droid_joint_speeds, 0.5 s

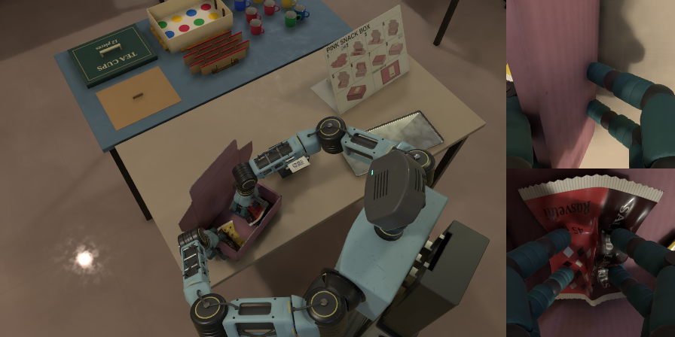R joints 76 10 -100 68 82 -73 -30, 508 -20 803, 0 0 -100, 0 100 0, 30, tips 19 -23 131, 19 23 131, -19 23 131, -19 -24 131. L joints 77 41 -106 80 104 -52 -59, 515 159 787, 1 -36 -93, -1 93 -36, 4, tips 18 4 128, 19 -17 129, -19 -17 129, -19 3 127. Torso joints 696. Base. Camera 43 522 2224, 33 -41 -85, -81 -59 -2

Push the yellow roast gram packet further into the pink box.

[0.33, 0.23, 0.03, 0.64, -0.16, -0.10, 0.42, 0.73, 0.000, 0.000, 0.000, 0.000, 0.000, 0.000, 0.000, 0.000, 0.000, 0.000, 0.000, 0.000, 0.00, 0.00, 0.00, -0.01, 0.00, 0.00, 0.00, 1.00, 0.000, 0.000, 0.000, 0.000, 0.000, 0.000, 0.000, 0.000, 0.000, 0.000, 0.000, 0.000, 0.002, 0.000, 0.000, 0.000]
